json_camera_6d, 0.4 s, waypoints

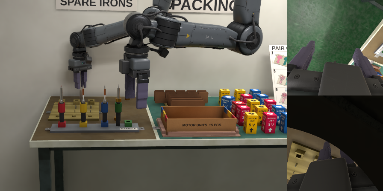R -287 -47 1848, -2 96 27, 71 -17 68, 25. L -23 10 1159, -3 96 27, -33 -26 91, 94. Base. Camera 528, 3 -96 -27
{"right": {"position": [-0.287, -0.047, 1.848], "rotation": [-0.701, -0.204, 0.683, 0.713, -0.171, 0.680], "gripper": 0.025}, "left": {"position": [-0.023, 0.010, 1.159], "rotation": [-0.944, 0.062, -0.324, -0.328, -0.264, 0.907], "gripper": 0.094}, "base": [0.000, 0.000, 0.000]}

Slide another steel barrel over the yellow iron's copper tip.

{"right": {"position": [-0.289, -0.015, 1.855], "rotation": [-0.701, -0.204, 0.683, 0.713, -0.172, 0.680], "gripper": 0.025}, "left": {"position": [-0.023, 0.010, 1.159], "rotation": [-0.944, 0.062, -0.324, -0.328, -0.264, 0.907], "gripper": 0.094}, "base": [0.000, 0.000, 0.000]}
